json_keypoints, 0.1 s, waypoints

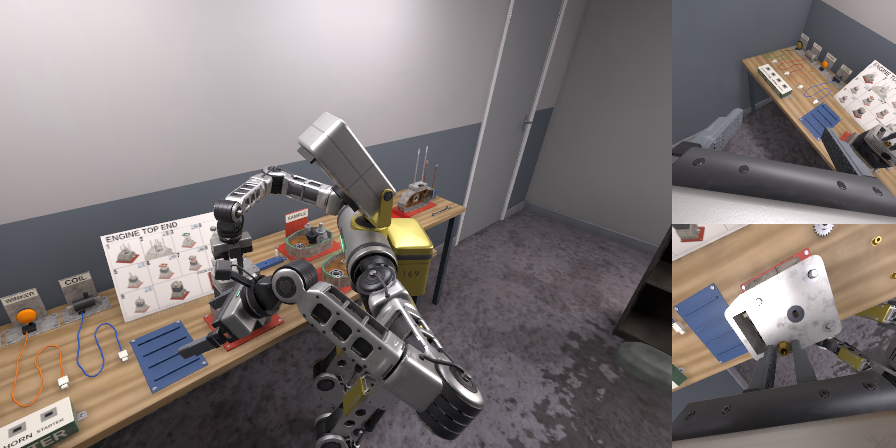R 428 -71 237, 0 0 -100, -92 -38 0, 23. L 404 347 421, 80 -17 -58, -21 -98 1, 110. Base. Camera 228 847 893, -10 -88 -47, -99 9 4
{"right": {"points": [428.5, -71.1, 357.5, 448.3, -62.5, 237.5, 408.4, -79.0, 237.5]}, "left": {"points": [307.6, 367.3, 490.5, 390.1, 283.0, 421.8, 417.0, 410.2, 421.1]}, "base": [0.0, 0.0, 0.000]}

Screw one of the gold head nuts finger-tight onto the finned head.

{"right": {"points": [428.9, -71.8, 357.7, 433.4, -50.7, 237.8, 423.6, -92.7, 237.7]}, "left": {"points": [307.8, 367.9, 490.8, 390.3, 283.7, 422.0, 417.2, 410.8, 421.4]}}
